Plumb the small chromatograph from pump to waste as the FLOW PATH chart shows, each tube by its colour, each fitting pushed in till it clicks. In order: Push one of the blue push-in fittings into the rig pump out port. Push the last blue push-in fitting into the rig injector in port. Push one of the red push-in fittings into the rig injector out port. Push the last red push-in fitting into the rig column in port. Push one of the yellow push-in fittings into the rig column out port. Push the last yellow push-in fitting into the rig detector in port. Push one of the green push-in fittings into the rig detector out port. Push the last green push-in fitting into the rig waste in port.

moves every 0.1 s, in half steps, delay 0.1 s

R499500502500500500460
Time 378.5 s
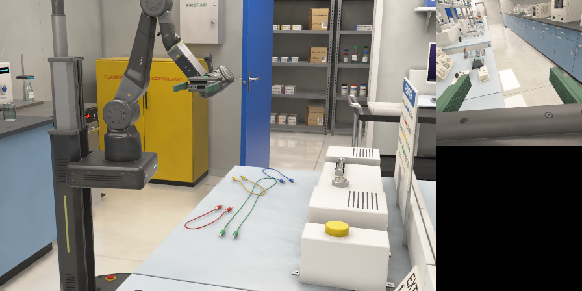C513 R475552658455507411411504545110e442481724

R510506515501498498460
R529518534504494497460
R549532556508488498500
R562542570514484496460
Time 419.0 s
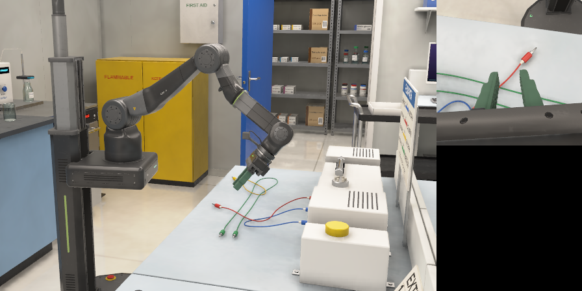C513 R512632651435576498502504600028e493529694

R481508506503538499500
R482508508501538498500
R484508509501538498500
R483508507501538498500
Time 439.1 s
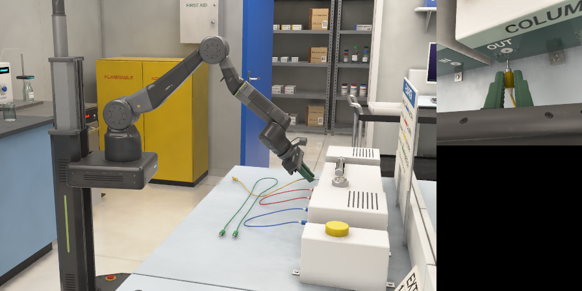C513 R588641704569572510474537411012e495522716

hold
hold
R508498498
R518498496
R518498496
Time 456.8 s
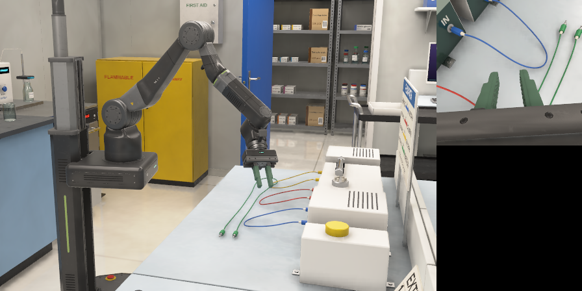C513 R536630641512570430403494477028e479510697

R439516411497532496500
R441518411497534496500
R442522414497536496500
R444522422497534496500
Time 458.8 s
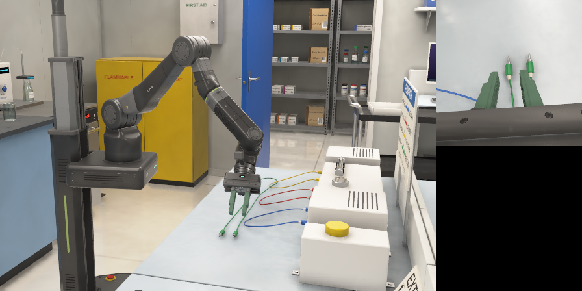C513 R513640605483568429403500523028e476522674

R493538471
R494534481498502499500
R497526489
R497518496
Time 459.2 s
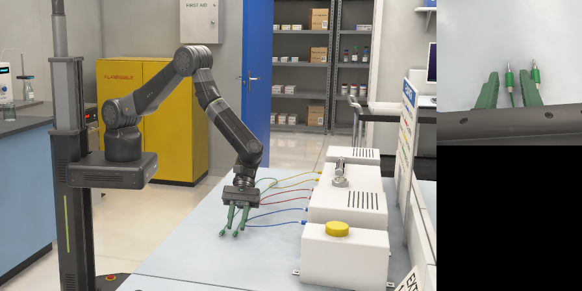C513 R512648598481568429403500525028e478530668

R497512501
R499504502
hold
R499500502500500500472
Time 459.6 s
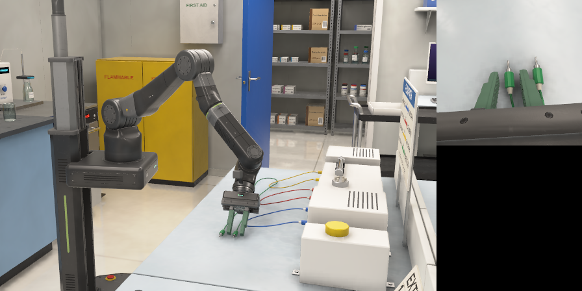C513 R512651597481568429403500525028e479533667

hold
hold
hold
hold
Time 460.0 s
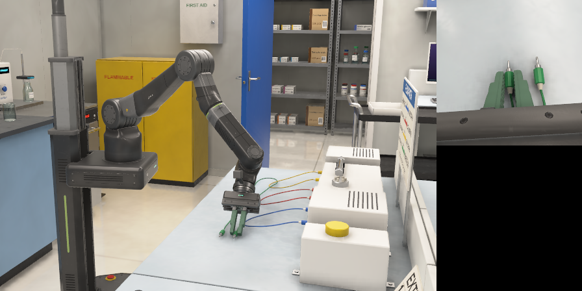C513 R512651597482568429403500525012e479533667

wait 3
R507480522500498500500
R518460543500496500500
R531446564500488500500
R539450580500478500500
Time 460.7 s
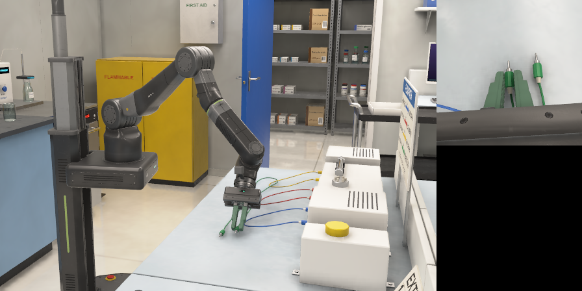C513 R514648601483568429403500523012e479529671

R544456592500472500500
R544464596502470501500
R545472597502470501500
R545476599502470501500
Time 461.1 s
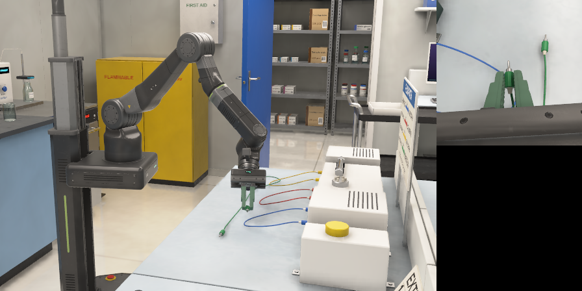C513 R523638620497568427400500504012e479518684

R546480600502472501500
R546482600503472499500
R546488600501474498500
R545488602500474500500
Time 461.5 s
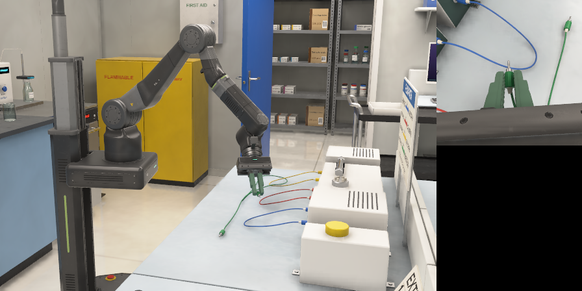C513 R533634642512569429402499482012e480511697

R547492602502474501500
R545494602502474501500
R546494600500476500500
R548496601500476500500
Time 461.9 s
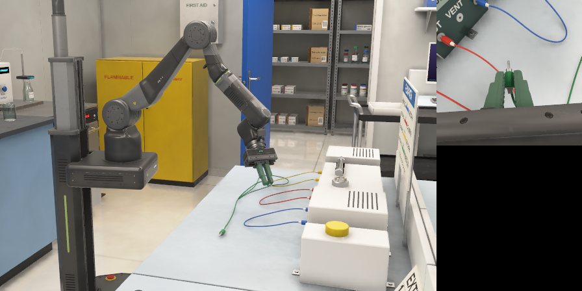C513 R543632664526570433407499464012e482509710

R551498600500474500500
R551500600501474498500
R551500600503476499500
R551502600502474501500
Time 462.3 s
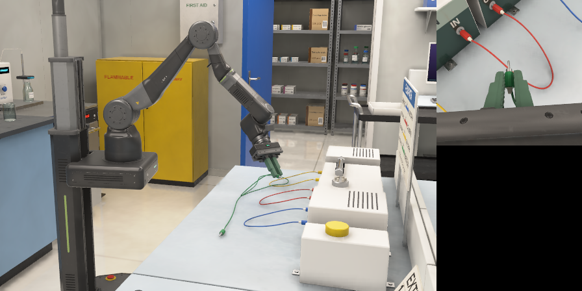C513 R554632686538569439415499447012e485509721

R552502598500474500500
R552504598501474498500
R554506597501472498500
R557508597500472500500
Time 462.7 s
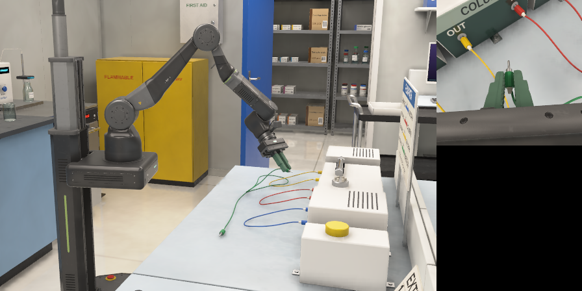C513 R566633708548570447427499432012e488512732

R560508596500470500500
R560510596501468498500
R562510592501466498500
R566512588501466498500
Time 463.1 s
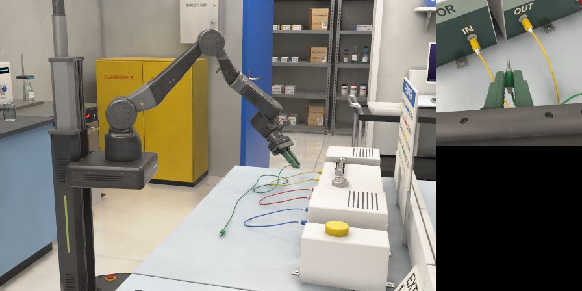C513 R579635729559570459444499417012e491517740

R573514580501464498500
R573516571501466498500
R562514549502476496500
R548510528500486496500
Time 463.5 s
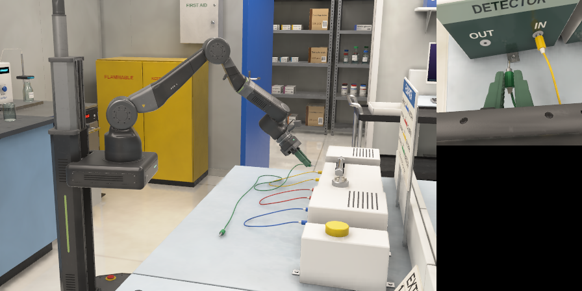C513 R594639747568569475466499406012e497525744

R526504511
R508500502
hold
hold
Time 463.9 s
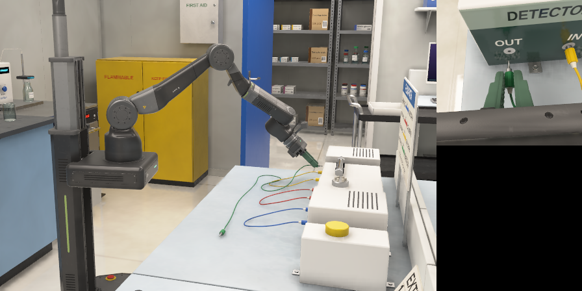C513 R601640752570568479472500404012e499530744

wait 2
R497500496
R498500495
R497498496
hold
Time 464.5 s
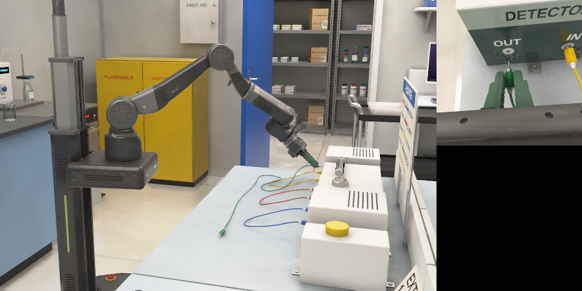C513 R601641751570568479472500404012e500530744

hold
hold
R506498497
R514498494
R517500493
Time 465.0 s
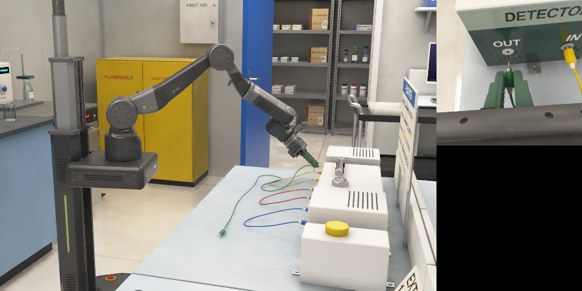C513 R602640751570568479472500404012e500530744

R514498494
R512496495
R509498496
R512500495
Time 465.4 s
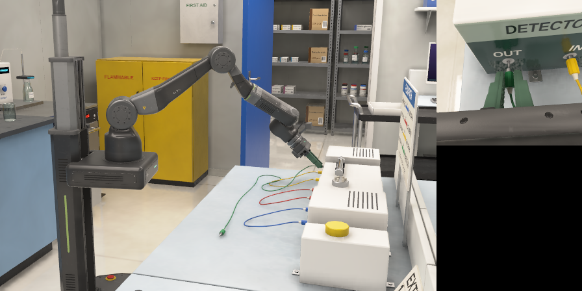C513 R605641750570568479472500404012e501533743

R517500493
R520500493
R520500493
R520500493
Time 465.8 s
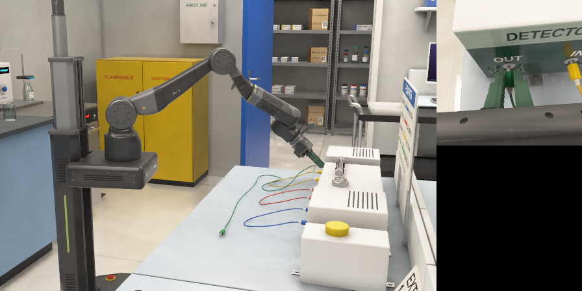C513 R607640749570569479472499404012e502534742

hold
hold
R506500497
R503500499
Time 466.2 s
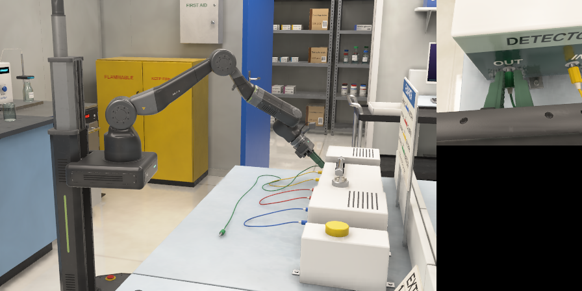C513 R608641749570569479472499404012e502535741

R497498501501500498500
R493498501
hold
hold
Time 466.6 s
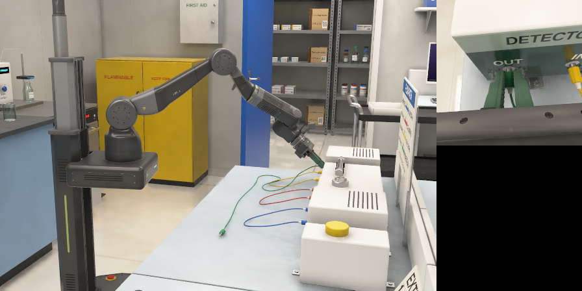C513 R608641749570568480472500404012e502534742

R494498499500500500516
hold
hold
R493498501
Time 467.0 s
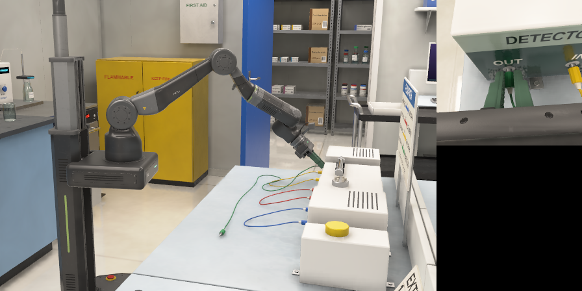C513 R608641749571568480473500404012e502534742

hold
hold
hold
R485476503
R466454509
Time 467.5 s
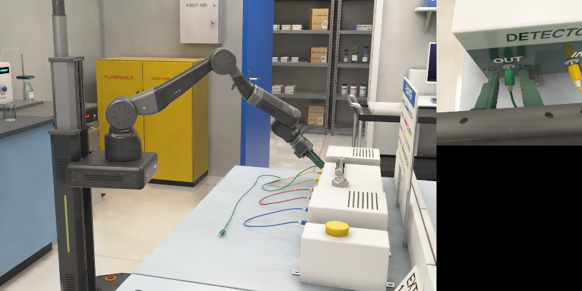C513 R607641749570568480472500404028e502534742

R444442515
R431446519
R433460519
R449478514
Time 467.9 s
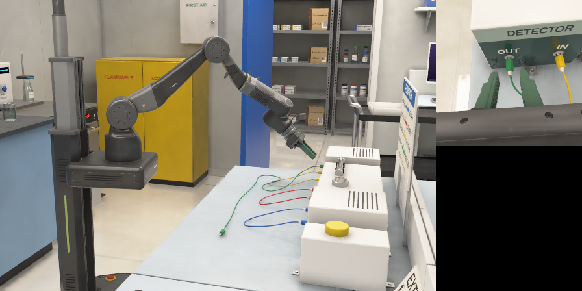C513 R597630752571568480473500404028e494521744

R472492505
R490496502
hold
R498498499
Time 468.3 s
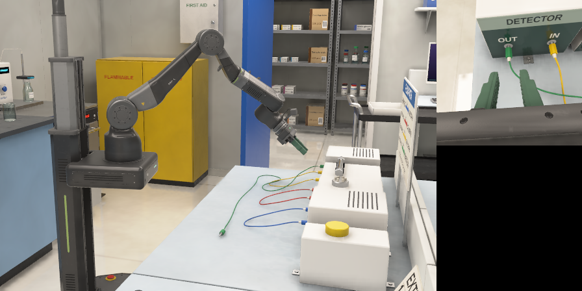C513 R590627754571568480472500404028e490516746

B500499500
B498493500
B494481500
B490468500
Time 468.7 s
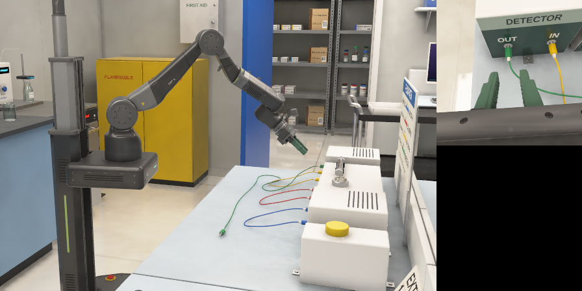C513 R590627753570568480472500404028e489516745

B486456500
B484448500
B483444499
B482443499
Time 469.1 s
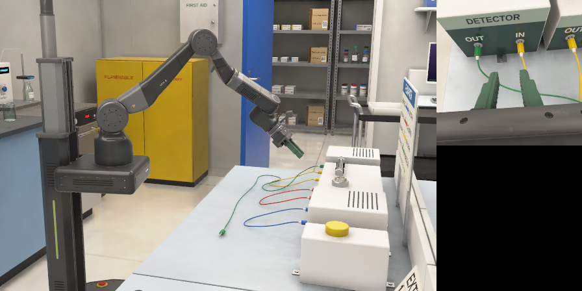C513 R582627736570568480472500404028e482516727

B483445500
B485450500
B488459500
B491471500
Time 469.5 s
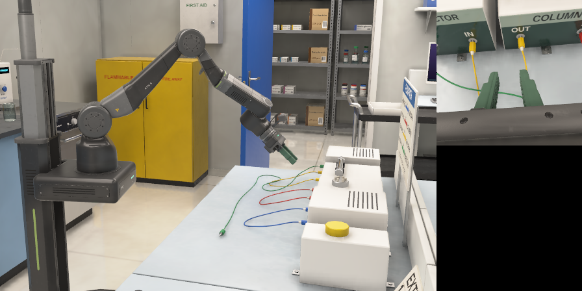C513 R572627713570568480472500404028e472516705

B495485500
hold
hold
hold
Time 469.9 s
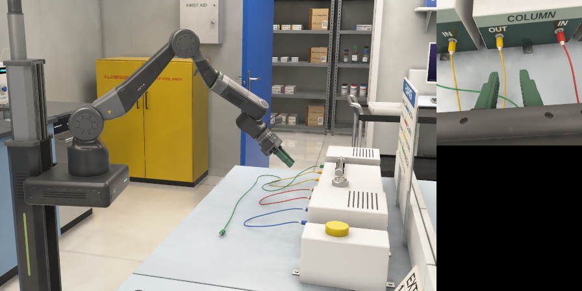C513 R569627705570568480472500404028e468516697

hold
hold
hold
hold
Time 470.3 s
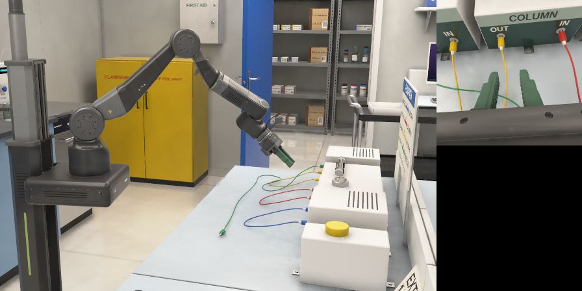C513 R569627705570568480472500404028e469516697

R482492474500508500500
R467484448500516500500
R454480430502526501500
R450484421501534503500
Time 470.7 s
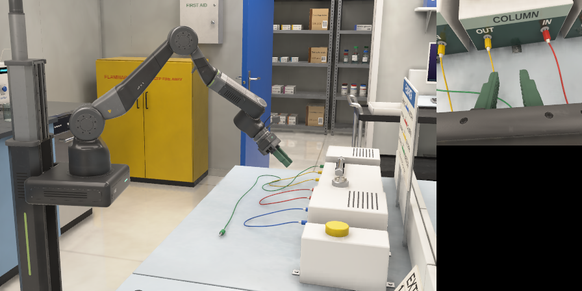C513 R564625698568568474465500406028e467514696

R447488417499538502500
R444490413500538500500
R443492412500538500500
R441496411499538502500
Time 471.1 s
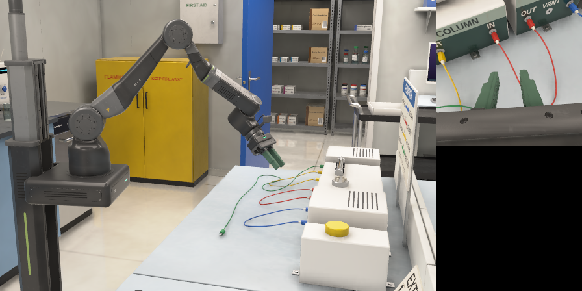C513 R553623680559569457441501420028e463508691

R441500411499540502500
R438502412500540500500
R438506412498538499500
R438508412497538501500
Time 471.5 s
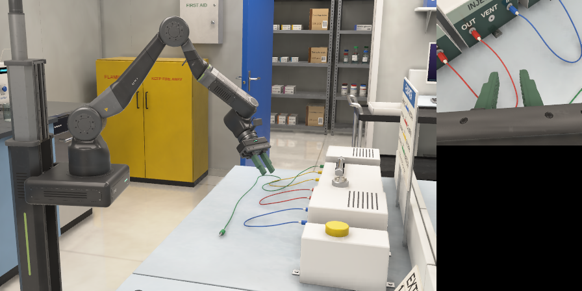C513 R540623661543569442420500440028e461506686

R440510413499540502500
R439514415500540500500
R440516418500538500500
R442516419500538500500
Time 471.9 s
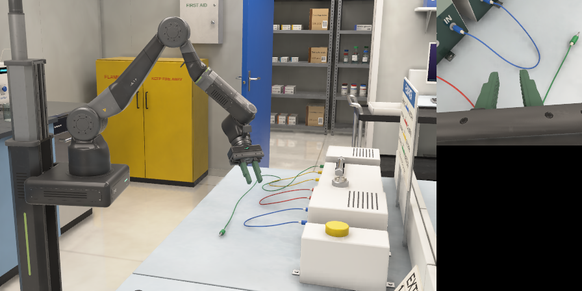C513 R528626642525569432406500465028e461506678

R444518422498538499500
R444520427498538499500
R447524430500538500500
R449524434500538500500
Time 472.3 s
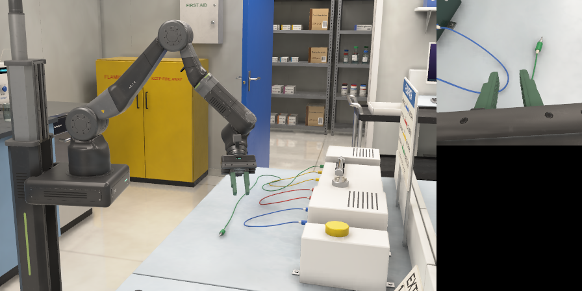C513 R516631625505569428400500493028e463509669

R451526440499538502500
R454528446497536501500
R464526453498530499500
R472520464500520500500
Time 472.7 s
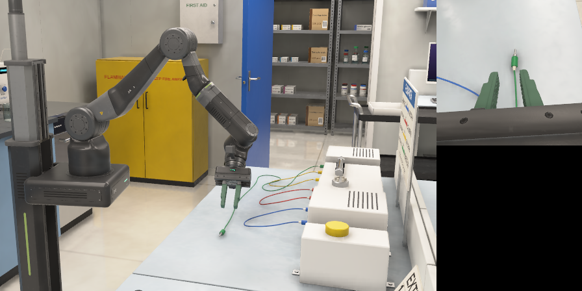C513 R506637612485568428402500521028e466515659

R483510482500510500500
hold
hold
hold
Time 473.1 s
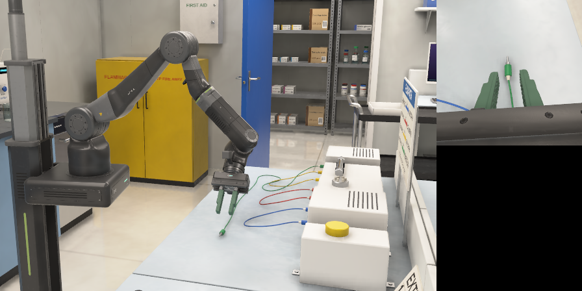C513 R503639608480568430404500528028e467518655

hold
hold
R499500502
R500500504
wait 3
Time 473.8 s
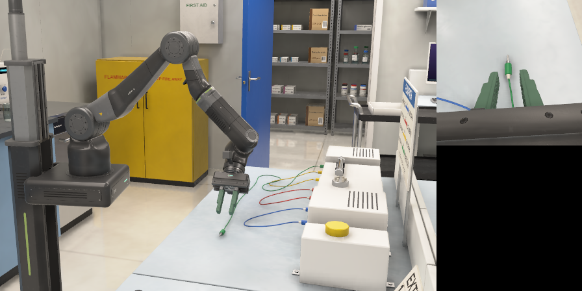C513 R504639609480568430404500527028e467518656

R496512482500502500500
R493526467500504500500
R490536463500504500500
R492536468
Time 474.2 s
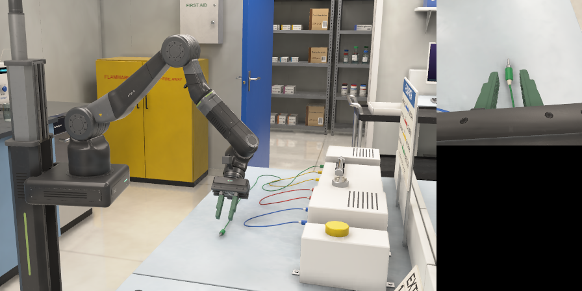C513 R503643604478568430404500529028e469521653

R493534480500502500500
R496526491
R497518496
R498512499
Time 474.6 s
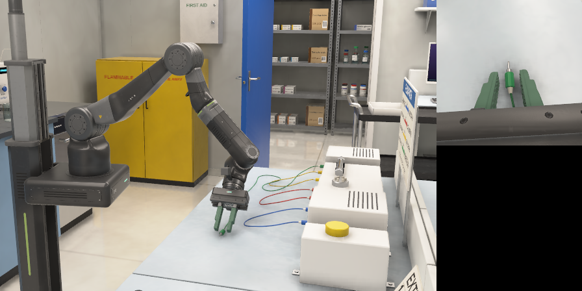C513 R502650600477568431405500530028e471526649

hold
hold
R499500502500500500472
hold
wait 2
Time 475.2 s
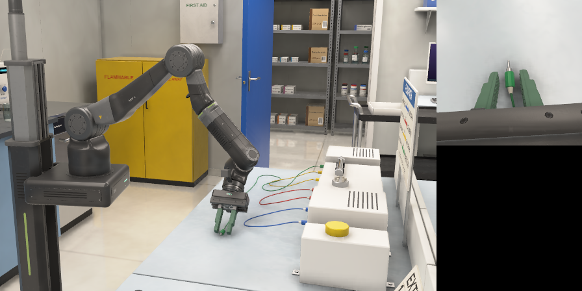C513 R502651600478568430405500531028e472528648

hold
hold
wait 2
R500474491500498500500
R505448478500492500500
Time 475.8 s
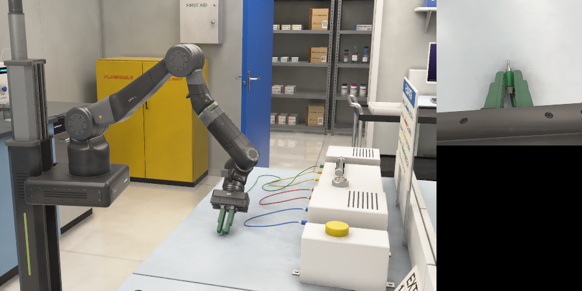C513 R502651600478568430405500530012e472528648

R511440467500480500500
R513448464500470500500
R515458460498464499500
R516466458498462499500
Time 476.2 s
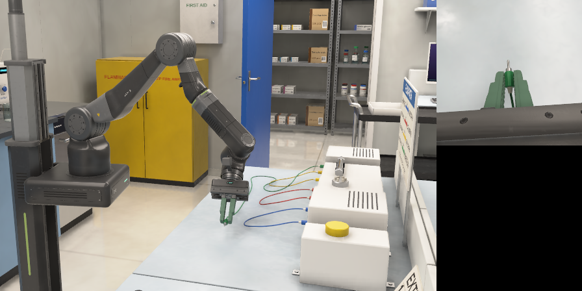C513 R505640592490568428401500514012e465519647

R516472457498462499500
R516476457498462499500
R516480454496462498500
R517484452496462498500
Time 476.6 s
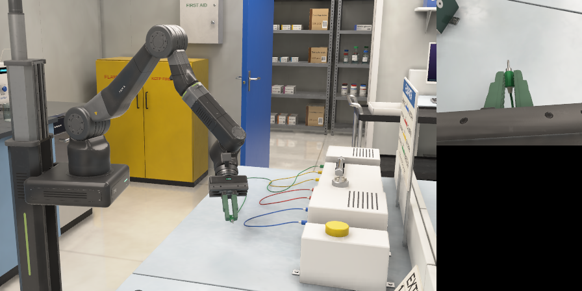C513 R509634583511567427401500485012e458513644

R519486451496462498500
R522490451497462496500
R522494451497462496500
R523496449496462498500
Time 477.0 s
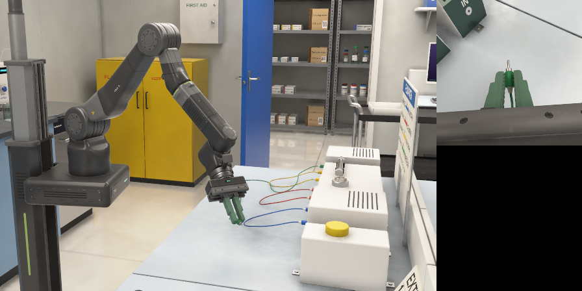C513 R514632571533565432410501457012e453512637

R525498450496462498500
R526502448496462498500
R527506449495462497500
R532506449495464497500
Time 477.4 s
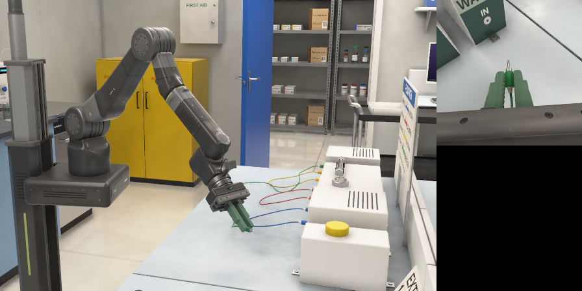C513 R519633560552563442425500433012e450515628

R534508453494464494500
R538508455492464494500
R538508459496462495500
R537510470502462501500
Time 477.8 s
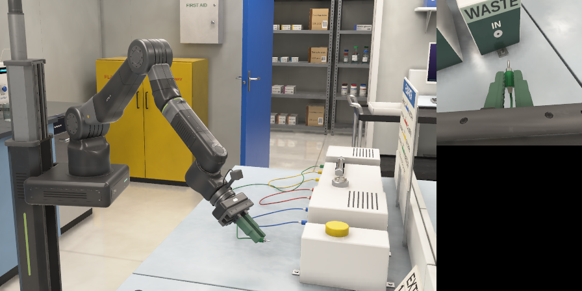C513 R527636549568559456446499416012e449523618

R534514475507466508500
R531516476508472515500
R533516477506480514500
R534514480502488510500
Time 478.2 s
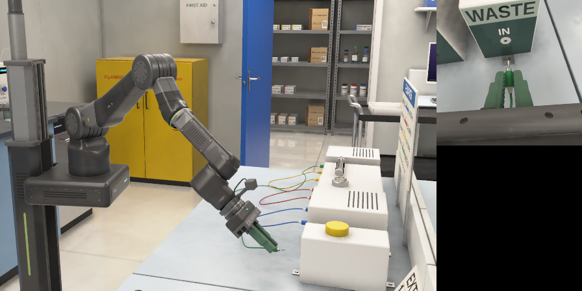C513 R535639543571566477469501405012e452533613

R520508488
hold
R499494502
R499496502
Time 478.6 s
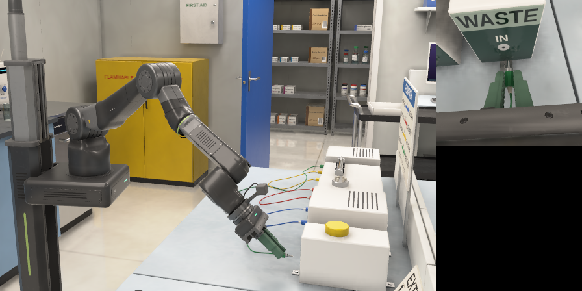C513 R539641541570568479472500404012e455540611

hold
R501498503
R510496503
R520496504
R523498503
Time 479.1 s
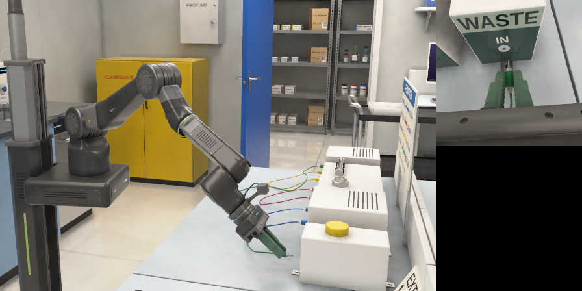C513 R540641541570568479472500404012e456540612

R520498501
R514496499
R513496498
R514498496
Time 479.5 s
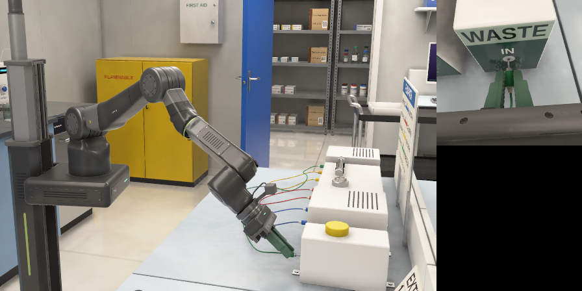C513 R545641541570569479472500404012e458543612

R518500496
R523500494
R523500494
R521500495499500497500
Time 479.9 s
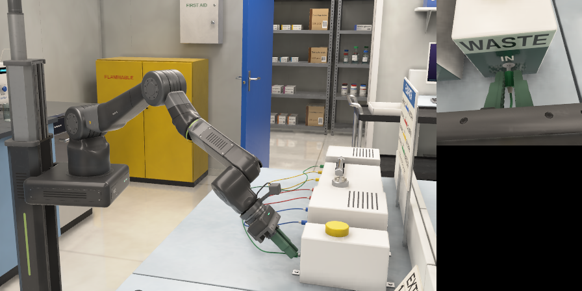C513 R547641540570569480472500404012e459545612

hold
hold
R507498499
R504498500
